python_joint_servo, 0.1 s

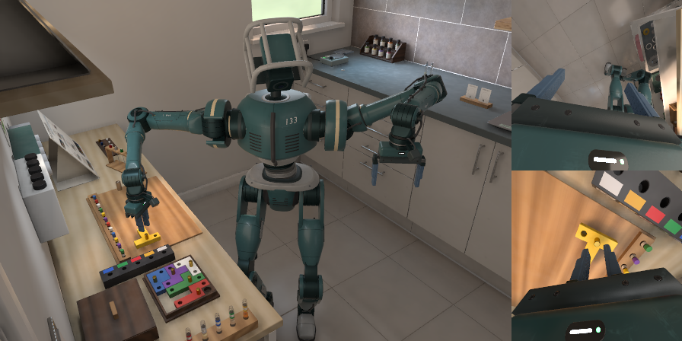R joints 95 102 -114 117 -100 74 -63, 285 -472 87, 0 0 -100, 99 -17 0, 26. L joints -1 116 17 113 120 -93 28, 345 380 355, 0 0 -100, 0 -100 0, 110. Torso joints 381. Base. Camera 1407 148 1013, -85 -14 -51, -14 99 -4
right.servo_j([1.656, 1.777, -1.990, 2.047, -1.748, 1.284, -1.099])
right.gripper.move(0.026)
left.servo_j([-0.019, 2.026, 0.295, 1.969, 2.095, -1.622, 0.486])
left.gripper.move(0.110)
torso.move(0.381)
base.move(0.000, 0.000, 0.000)

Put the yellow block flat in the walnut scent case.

right.servo_j([1.656, 1.779, -1.990, 2.048, -1.749, 1.283, -1.099])
left.servo_j([-0.020, 2.028, 0.295, 1.968, 2.096, -1.622, 0.486])
base.move(0.000, -0.001, 0.007)
